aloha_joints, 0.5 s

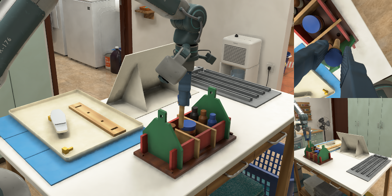R joints 9 38 81 0 61 -134, 650 -98 1088, -1 -1 -100, -82 -58 1, 28. Torso joints 264. Base. Camera -81 -671 1513, 65 64 -41, 70 -71 -1
[0.155, 0.662, 1.419, -0.008, 1.071, -2.335, 0.31, 0.264, 0.000, 0.000, 0.000]

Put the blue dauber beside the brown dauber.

[0.152, 0.763, 1.491, -0.008, 0.898, -2.313, 0.00, 0.264, 0.000, 0.000, 0.000]
